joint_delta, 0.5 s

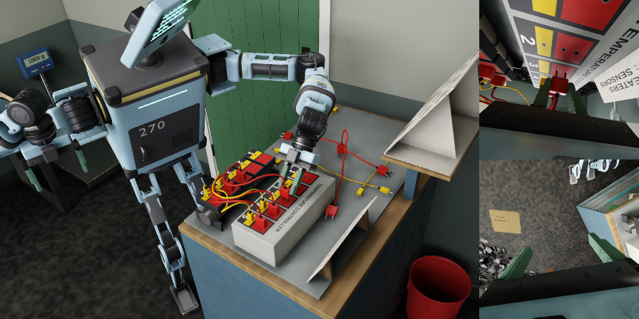R joints 137 77 -79 124 -63 115 -126, 321 -367 310, 0 0 -100, 0 100 0, 110. L joints 108 51 -89 95 110 -52 -35, 566 171 138, 21 -62 -76, 95 33 -1, 31. Torso joints 448. Base. Camera 1303 -342 936, -71 36 -60, 52 85 -11

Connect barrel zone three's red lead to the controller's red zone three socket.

R499499499498499500499500 L484494496494486513496487 B500500500
